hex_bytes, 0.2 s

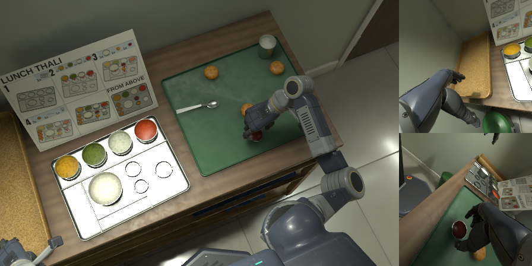R 184 1315 481, 0 100 0, -92 0 -40, 41, tips 15 9 125, 15 85 126, 6 44 75, -10 40 66, -21 39 59. L -445 1169 83, 0 100 0, 80 0 -60, 96, tips 15 12 123, 21 -106 124, 4 -106 125, -13 -107 122, -28 -104 102. Base. Camera 1369, 0 94 34, 100 0 0

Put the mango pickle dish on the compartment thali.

8038097FF800800800931800800800800800800800800800800800800800800800800800800800800800000800800800800800800800800800800800800800800800800800800
